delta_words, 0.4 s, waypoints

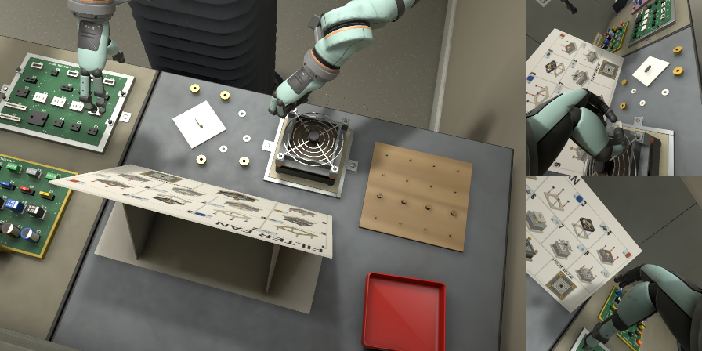R -252 688 459, 0 100 0, -25 0 -97, 81, tips 13 -10 103, 18 89 104, 3 90 105. L 47 829 489, 1 100 -1, 84 0 55, 5, tips 14 -25 91, 15 -49 92, 6 -36 57. Base. Camera 933, 0 92 39, 100 0 0

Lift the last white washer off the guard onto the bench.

R near 1 tipaway 0 L left 42 down 61 away 57 tipaway 1 ccw 2 tipleft 1 close 5t500497499i500503499m500500500 B500500500
